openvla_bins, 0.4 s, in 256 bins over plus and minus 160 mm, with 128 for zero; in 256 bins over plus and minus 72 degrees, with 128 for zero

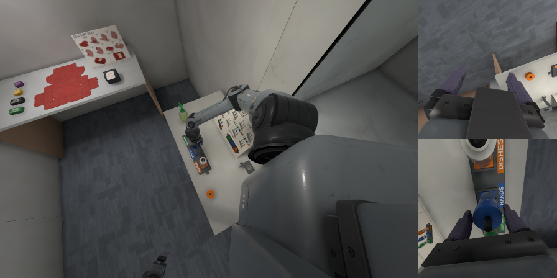R -91 49 1005, 0 41 91, -87 46 -20, 68. L -193 548 585, 0 41 91, 18 -90 40, 94. Base. Head -80 66. Camera 1072, 0 -41 -91

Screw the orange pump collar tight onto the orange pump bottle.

129 112 88 128 127 126 207 128 128 128 128 128 128 255 128 128 128 128 128
